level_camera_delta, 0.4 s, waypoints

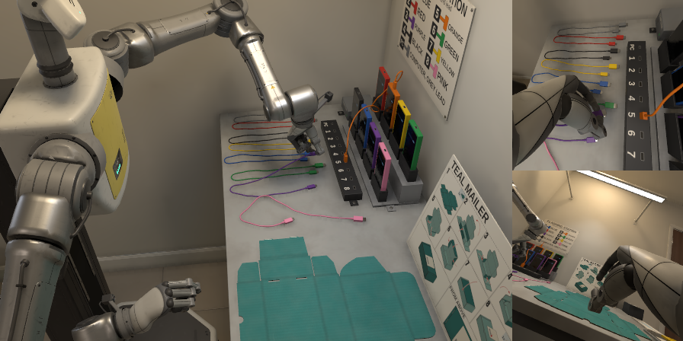R -173 932 662, 81 45 38, 48 -88 2, 9, tips 17 33 122, 18 68 124, 7 47 81, -11 44 71. L 143 949 1177, 46 86 -22, 52 -46 -72, 3, tips 18 -37 121, 19 -64 122, 7 -49 68, -11 -47 60. Base. Camera 1025, -3 65 76, 100 4 0

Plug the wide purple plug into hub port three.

R500500500t500500500i500500500m500500500r500500500 L501488532463459508497t504467483i507531479m500500500r500500500 B500500500
